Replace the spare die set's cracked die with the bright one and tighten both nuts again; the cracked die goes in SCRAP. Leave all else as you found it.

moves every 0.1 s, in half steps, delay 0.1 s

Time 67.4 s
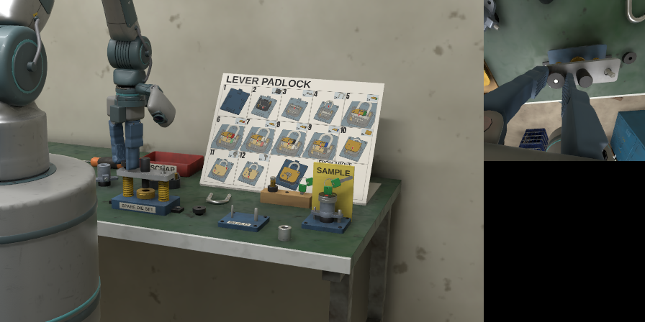C514 R440608653499600500580501440029e426462606

R501498490500546498500
R492496487500596498500
R483496490500622498500
R481498493500626500500
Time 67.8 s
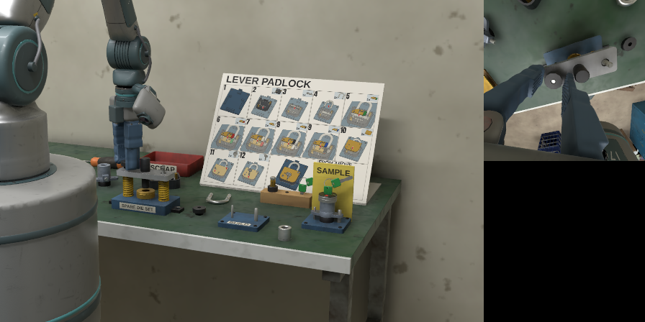C514 R439608652500600500539500408035e425461606

R482498498500626502500
R484498500500626502500
R483496504500626500500
R483498508500626500500
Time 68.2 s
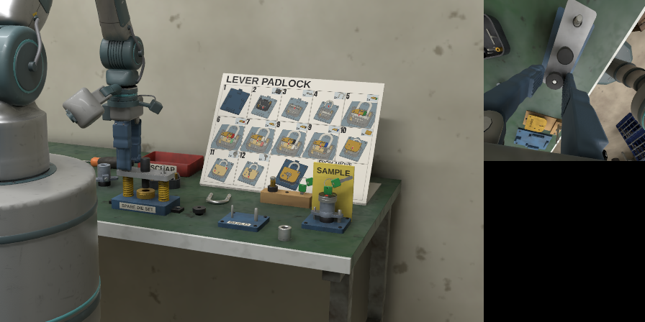C514 R435608652500600500453500412035e423461606

R486498512502626500500
R490498511502618500489
R497496508502576502500
R502498502502522502500
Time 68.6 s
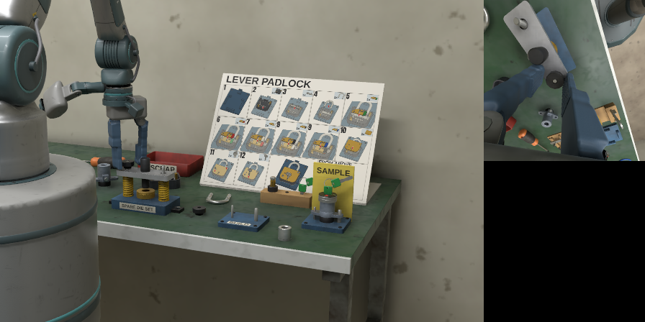C514 R433608655500600500405500469029e422461607

R505498493500456502500
R508498485500404500500
R512498486500378500495
R514498486500372498500
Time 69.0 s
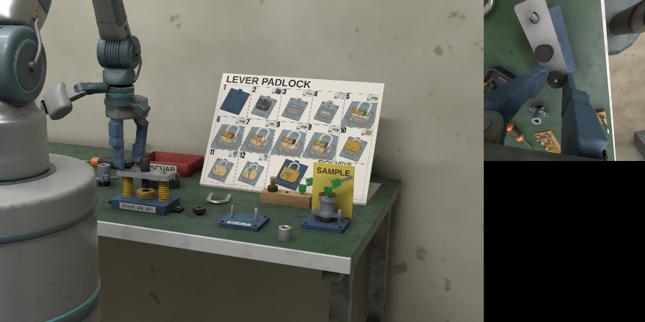C514 R434608653499600500433500426028e423461606

R517498490500374498500
R519498493500374498500
R519498497500374498500
R520498501501374496500
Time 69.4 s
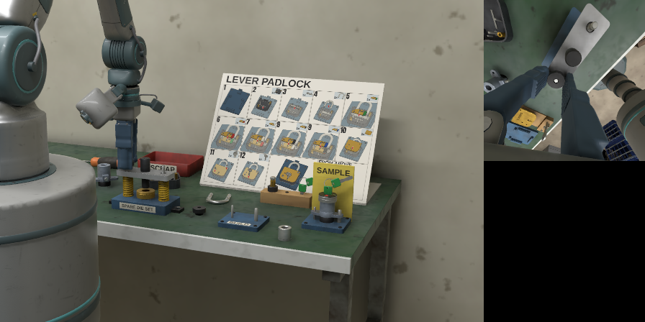C514 R437608652498600500516500401028e425461606

R518498504503374496500
R517498506503382496510
R514498504502424498507
R510498497500476498500
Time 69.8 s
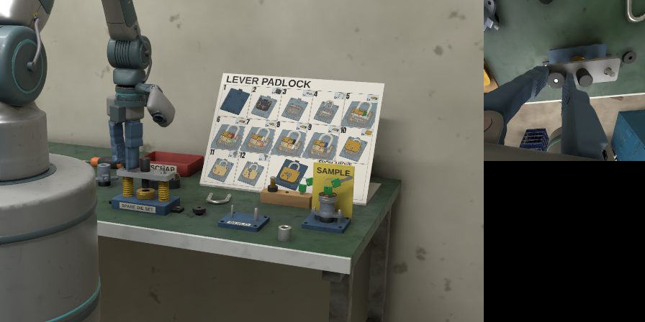C514 R440608653499600500579501439036e426461606

R499498490500544498500
R490496486500596498500
R483496490500622498500
R483498494500626500500
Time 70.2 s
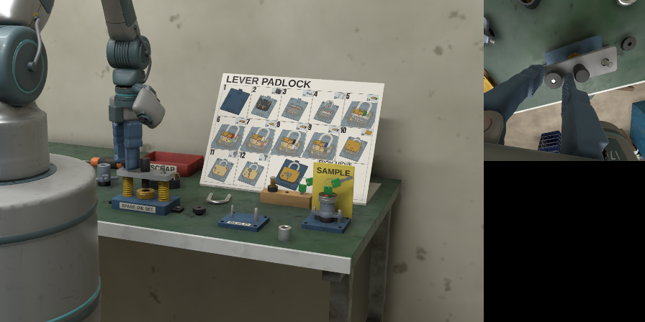C514 R439607652500600500539500408035e425461606

R482498498502626500500
R482498500502626500500
R481498503500626502500
R483498508500626502500
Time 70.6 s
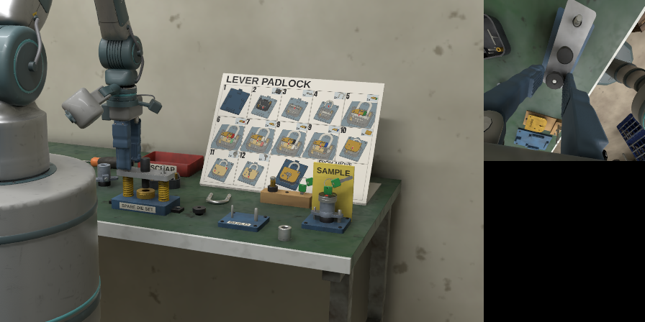C514 R435608652501600500453500412035e423460606

R488498511500626502500
R490498511502618500489
R497498508502576500500
R501496504502530500500
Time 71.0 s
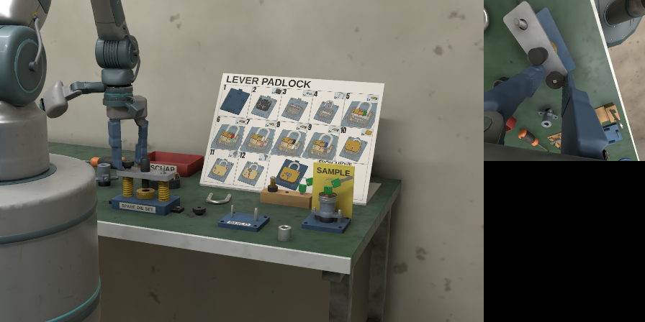C514 R434608655501600500404501471029e422461607

R504496499
hold
hold
R500496498500500500495
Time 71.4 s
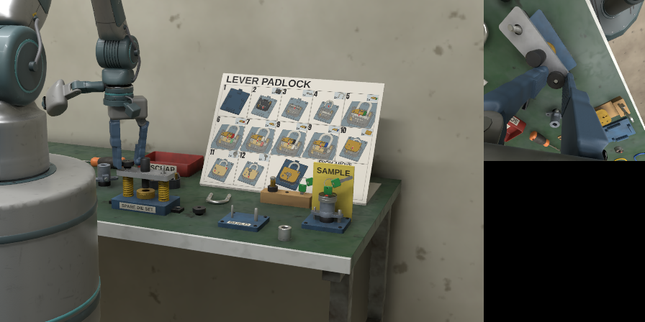C514 R434608655500600500404500471028e422461607

hold
hold
R505496493500450500500
R508496487500402500500
R512496486500376500500
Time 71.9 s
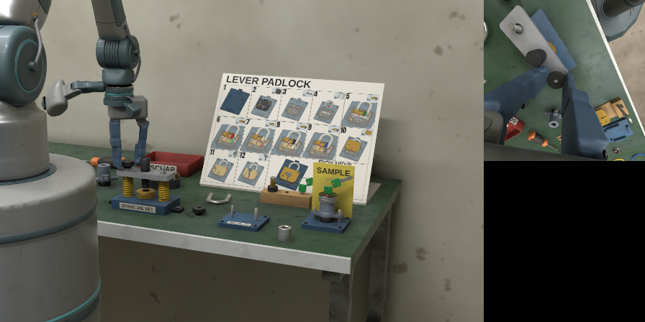C514 R434608654500600500413500451028e423461607

R514496486500374498500
R517496490500374498500
R519496493500374498500
R519496497501374496500
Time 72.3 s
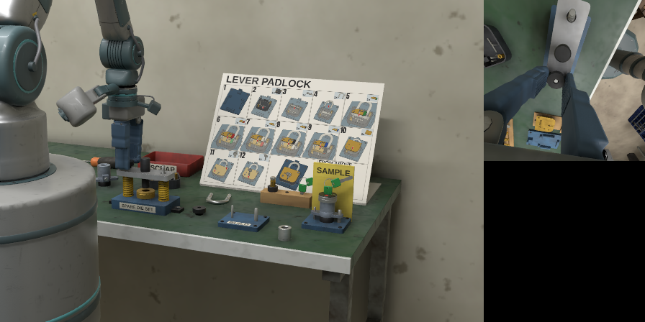C514 R436608652499600500482500402028e424461606

R518496500501374496500
R518496504501374496500
R515496506500382498510
R512496504502424498507
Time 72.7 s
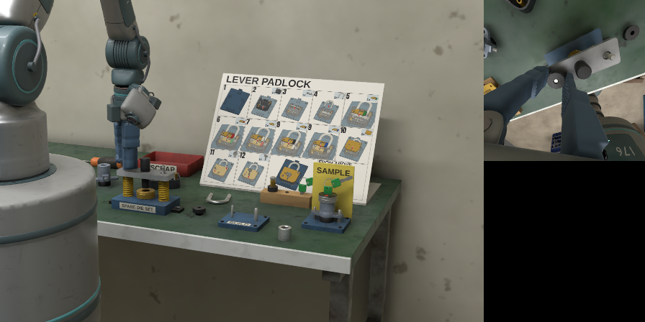C514 R439608653499600500565500424028e426461606

R508496497502478498500
R501498490502544498500
R492498487500596498500
R483498490500622500500
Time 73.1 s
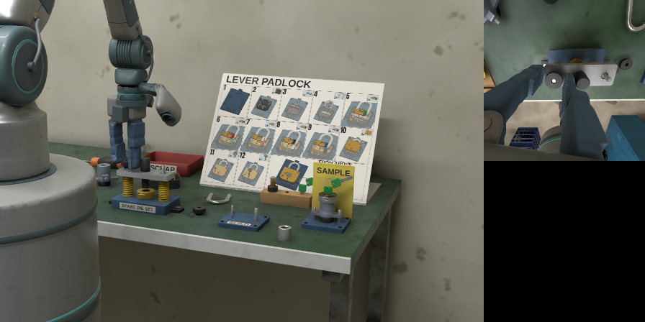C514 R440608652499600500567501425035e426461606

R481498491500626500500
R482498496500626500500
R482496500500626500500
R483496506500626502500
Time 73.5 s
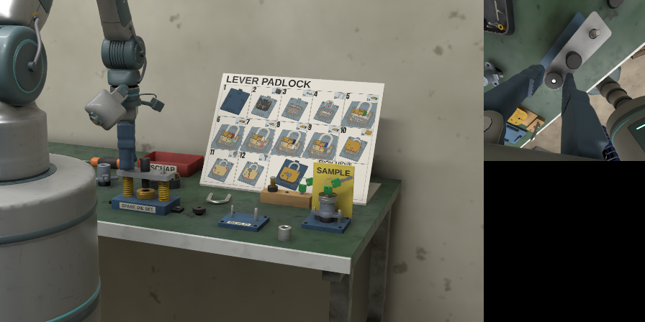C514 R437608652501600500484501401035e423460606

R483498508500626502500
R488498511500626502500
R490498511502618500489
R497498508502576500500
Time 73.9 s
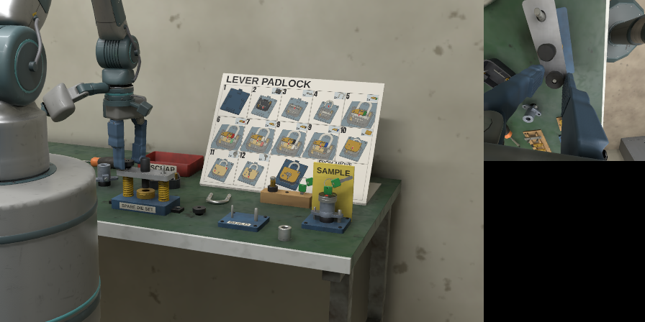C514 R434607654500600500409500459035e422461607

R502498502502522500500
R507498495500456502500
R508498487500406500500
R512498486500378500500
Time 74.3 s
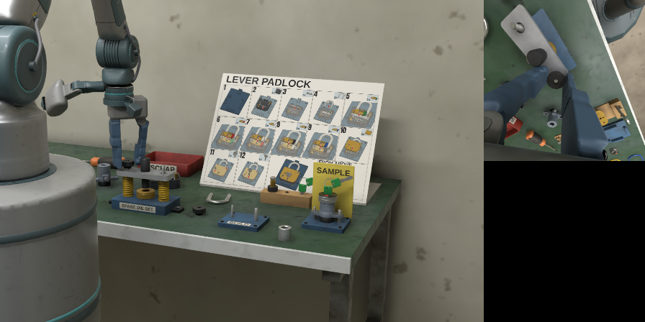C514 R434608654500600500412500452029e422461607

R514498488500372500495
R516496490500372500500
R517496492500374498500
R519496497501374496500
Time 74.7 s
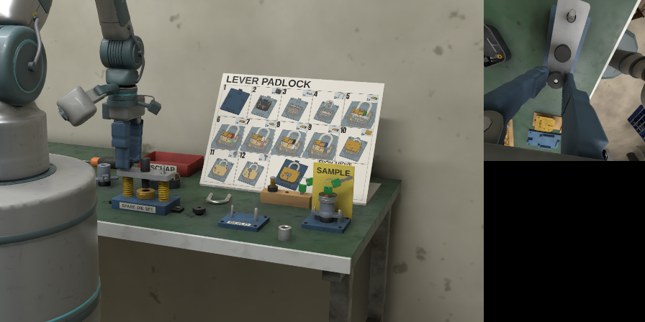C514 R436608652498600500483500402028e424461606

R518496500501374496500
R518496504500374498500
R515496506502384498510
R512498504502424498507
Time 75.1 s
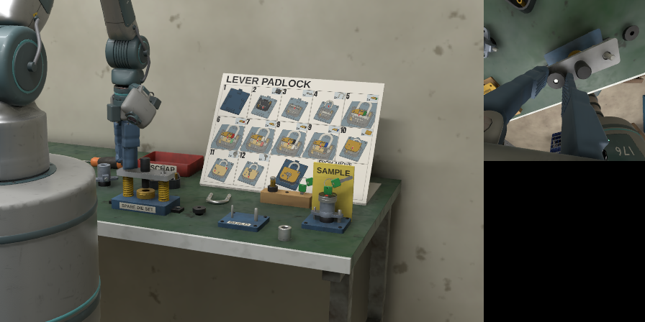C514 R439608653499600499565500424028e426461606

R508498497502478498500
R501498490500544498500
R492496487500596498500
R483496490500622498500
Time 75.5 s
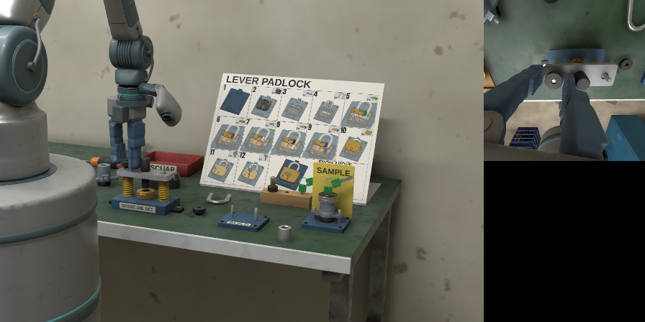C514 R440608652500600500567500425035e426461606

R481498491500626500500
R480498497500626500500
R482498500500626500500
R483496504502626500500
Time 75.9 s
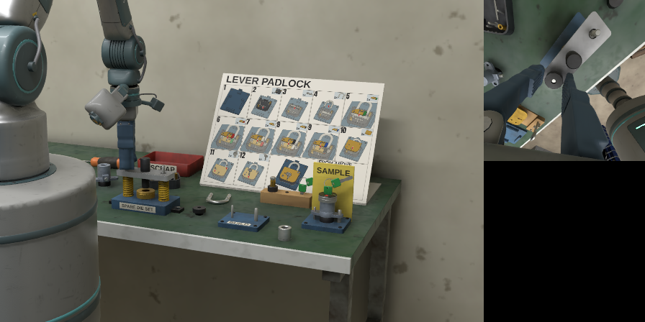C514 R436608652501600500473500404035e423460606

R485498508502626502500
R488498513502626502500
R490498513500618502489
R497496508500576500500
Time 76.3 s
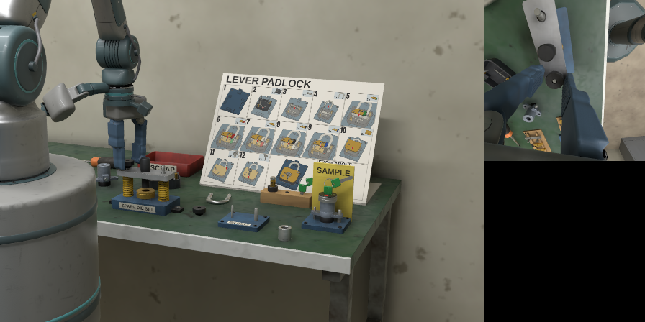C514 R434608654500600500413500450035e422461607

R502498502502530500500
R503498496
hold
R503498496500500500495
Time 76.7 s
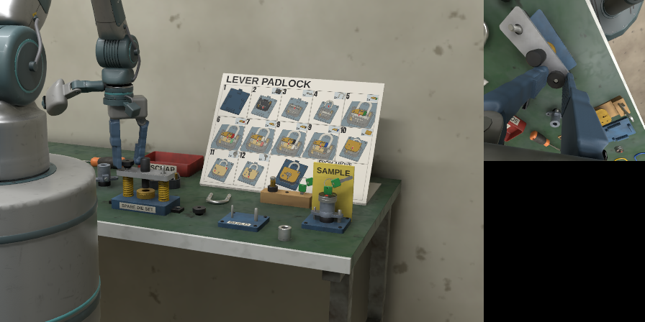C514 R434607655500600500404500471028e422461607

hold
hold
hold
R503498490500450500500
R508498485500400500500
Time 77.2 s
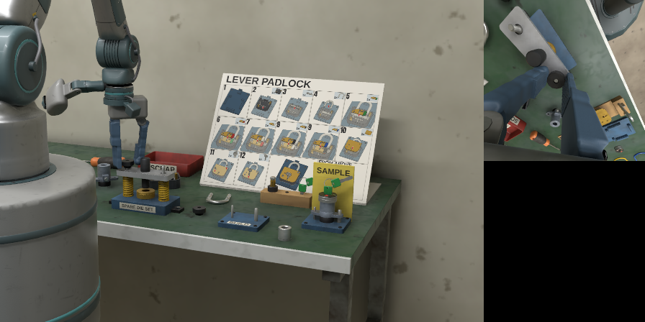C514 R434607655500600500405500470028e422461607

R512498484500374500500
R514498486498374498500
R518498488499376496500
R519498493499374496500
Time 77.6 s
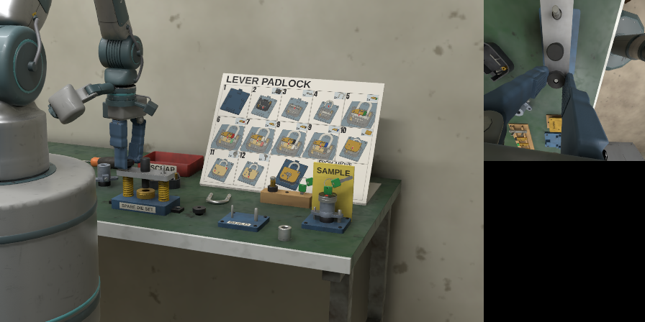C514 R435607653499600501461500408028e424460606

R519498497500374498500
R518498500500374498500
R518498504500374498500
R515498506503382496510
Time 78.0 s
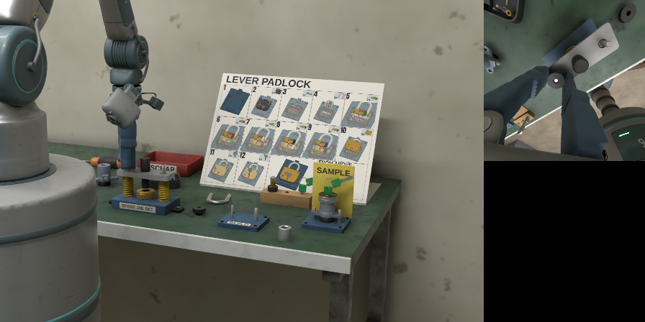C514 R438607652499600500547500412028e425461606

R514498504502424498507
R508498497502476498500
R499498490500544498500
R490496486500596498500
